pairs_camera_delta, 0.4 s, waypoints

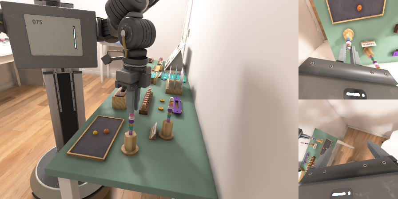R -615 -167 386, 45 89 -10, -84 39 -37, 110. L -50 23 512, -10 90 42, 48 -32 81, 14. Base. Camera 407, 9 -90 -42

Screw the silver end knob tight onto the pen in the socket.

R: position x=+0 y=+0 z=+0 | L: position x=-1 y=+0 z=+1 rotation rx=+0.0 ry=+0.1 rz=+0.1 grip=+20 | base forward=+0 left=+0 turn_left=+0.0
